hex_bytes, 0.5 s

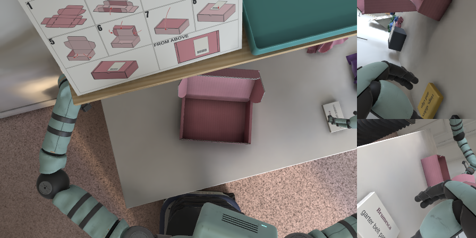R 542 1109 112, -16 92 35, -97 -7 -25, 77, tips 12 -5 104, 18 84 106, 3 84 105. L -202 1099 256, -2 92 39, -97 7 -22, 74, tips 12 4 105, 18 -82 105, 3 -82 105. Base. Camera 1184, 0 100 9, 100 0 0

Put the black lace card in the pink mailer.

7FC8018038008008000D08008008008008008008008008005199939BA7C177375816B800800800800800800800800800800800800
